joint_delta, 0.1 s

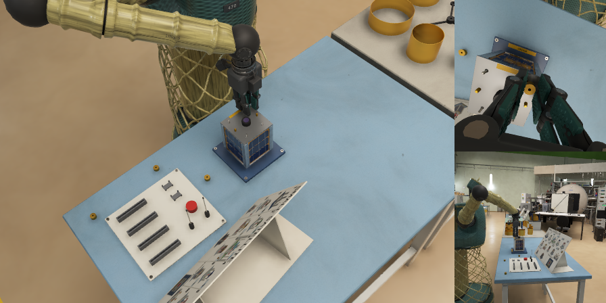R joints 136 44 49 127 -67 -67 -127, 576 -164 1046, 0 0 -100, -23 97 0, 19. Torso joints 636. Base. Camera 1339 -561 2056, -53 22 -82, 49 87 -8

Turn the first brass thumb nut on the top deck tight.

R497502503500497499504481 B500500500
